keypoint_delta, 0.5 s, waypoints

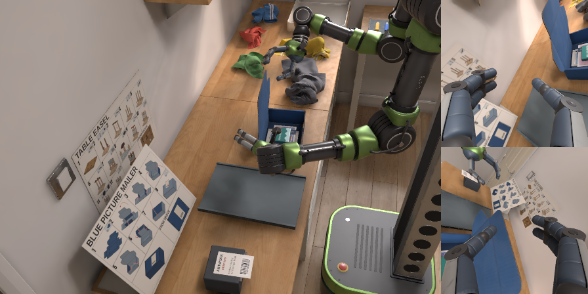R 113 870 1286, -74 21 -64, -55 -74 39, 59, tips 0 -38 145, 12 37 146, -12 38 146. L 1 936 993, -47 26 84, 69 70 18, 59, tips 0 39 146, 12 -38 147, -12 -38 146. Base. Camera 1221, -7 70 72, 100 10 0

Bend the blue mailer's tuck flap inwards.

R500500500503503499498497502t500500500i500500500m500500500 L500500500504503502498496500t500500500i500499500m500500500 B487422445
